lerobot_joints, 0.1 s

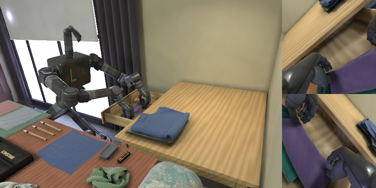R joints 87 17 -96 89 -128 66 -116, 545 15 703, -15 -4 -99, 95 28 -15, 15, tips 14 32 124, 21 62 124, 3 62 125, -13 61 121, -28 63 109. L joints 50 33 -36 99 33 -88 35, 563 211 724, -15 0 -99, -99 0 15, 16, tips 15 -31 124, 21 -62 125, 4 -62 125, -12 -62 121, -28 -64 110. Torso joints 172. Base. Camera 1313 -963 1413, -50 77 -40, 85 52 -7
{"right_j1.pos": 87.2, "right_j2.pos": 17.1, "right_j3.pos": -95.7, "right_j4.pos": 88.6, "right_j5.pos": -128.2, "right_j6.pos": 66.2, "right_j7.pos": -115.6, "right_grip.pos": 16, "right_thumb_x.pos": 14.2, "right_thumb_y.pos": 31.6, "right_thumb_z.pos": 124.3, "right_index_x.pos": 20.8, "right_index_y.pos": 61.7, "right_index_z.pos": 124.4, "right_middle_x.pos": 3.5, "right_middle_y.pos": 62.3, "right_middle_z.pos": 124.8, "right_ring_x.pos": -12.7, "right_ring_y.pos": 61.1, "right_ring_z.pos": 121.5, "right_little_x.pos": -27.8, "right_little_y.pos": 62.6, "right_little_z.pos": 108.9, "left_j1.pos": 49.7, "left_j2.pos": 32.8, "left_j3.pos": -35.9, "left_j4.pos": 99.1, "left_j5.pos": 33.1, "left_j6.pos": -88.5, "left_j7.pos": 34.8, "left_grip.pos": 17, "left_thumb_x.pos": 14.8, "left_thumb_y.pos": -30.6, "left_thumb_z.pos": 124.3, "left_index_x.pos": 21.0, "left_index_y.pos": -61.9, "left_index_z.pos": 125.0, "left_middle_x.pos": 4.2, "left_middle_y.pos": -62.3, "left_middle_z.pos": 125.1, "left_ring_x.pos": -12.5, "left_ring_y.pos": -62.1, "left_ring_z.pos": 121.4, "left_little_x.pos": -27.7, "left_little_y.pos": -63.6, "left_little_z.pos": 109.5, "t1.pos": 172.4, "forward.pos": 0.0, "left.pos": 0.0, "turn_left.pos": 0.0}

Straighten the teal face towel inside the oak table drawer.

{"right_j1.pos": 87.0, "right_j2.pos": 17.5, "right_j3.pos": -95.7, "right_j4.pos": 89.3, "right_j5.pos": -129.9, "right_j6.pos": 65.4, "right_j7.pos": -114.6, "right_grip.pos": 24, "right_thumb_x.pos": 14.6, "right_thumb_y.pos": 28.0, "right_thumb_z.pos": 124.2, "right_index_x.pos": 20.8, "right_index_y.pos": 66.0, "right_index_z.pos": 125.4, "right_middle_x.pos": 3.6, "right_middle_y.pos": 65.8, "right_middle_z.pos": 125.7, "right_ring_x.pos": -12.7, "right_ring_y.pos": 66.4, "right_ring_z.pos": 121.5, "right_little_x.pos": -27.6, "right_little_y.pos": 68.5, "right_little_z.pos": 109.0, "left_j1.pos": 49.5, "left_j2.pos": 32.9, "left_j3.pos": -36.0, "left_j4.pos": 99.4, "left_j5.pos": 32.2, "left_j6.pos": -87.7, "left_j7.pos": 35.0, "left_grip.pos": 24, "left_thumb_x.pos": 14.9, "left_thumb_y.pos": -27.9, "left_thumb_z.pos": 124.4, "left_index_x.pos": 21.0, "left_index_y.pos": -65.5, "left_index_z.pos": 124.9, "left_middle_x.pos": 4.2, "left_middle_y.pos": -66.0, "left_middle_z.pos": 125.1, "left_ring_x.pos": -12.5, "left_ring_y.pos": -66.1, "left_ring_z.pos": 121.4, "left_little_x.pos": -27.6, "left_little_y.pos": -68.2, "left_little_z.pos": 109.5, "t1.pos": 172.4, "forward.pos": 0.0, "left.pos": 0.0, "turn_left.pos": 0.0}
